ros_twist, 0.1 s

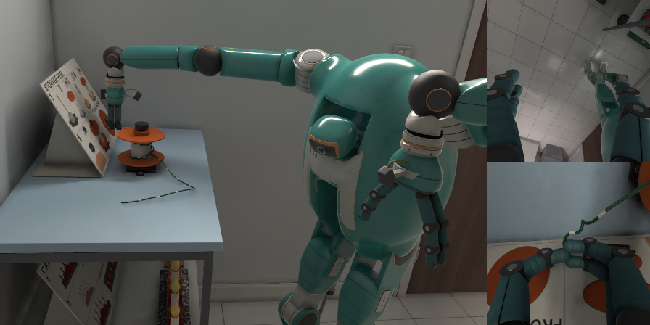R 479 -653 68, -1 -1 -100, 41 91 -1, 0, tips 0 -7 129, 12 2 130, -12 2 130. L 314 364 192, 1 0 -100, 0 -100 0, 126, tips 0 75 145, 12 -74 147, -12 -74 147. Base. Camera 897 756 554, -52 -77 -37, -85 52 9

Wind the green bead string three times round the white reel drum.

right_twist: {linear: {x: -0.044, y: -0.011, z: -0.121}, angular: {x: 0.00, y: 0.00, z: 0.00}}
right_gripper: {position: 0.000}
right_thumb: {thumb_x: 0.000, thumb_y: 0.000, thumb_z: 0.000}
right_index: {index_x: 0.000, index_y: 0.000, index_z: 0.000}
right_middle: {middle_x: 0.000, middle_y: 0.000, middle_z: 0.000}
left_twist: {linear: {x: 0.000, y: 0.000, z: 0.000}, angular: {x: 0.00, y: 0.00, z: 0.00}}
left_gripper: {position: 0.126}
left_thumb: {thumb_x: 0.000, thumb_y: 0.000, thumb_z: 0.000}
left_index: {index_x: 0.000, index_y: 0.000, index_z: 0.000}
left_middle: {middle_x: 0.000, middle_y: 0.000, middle_z: 0.000}
cmd_vel: {linear: {x: 0.000, y: 0.000}, angular: {z: 0.00}}
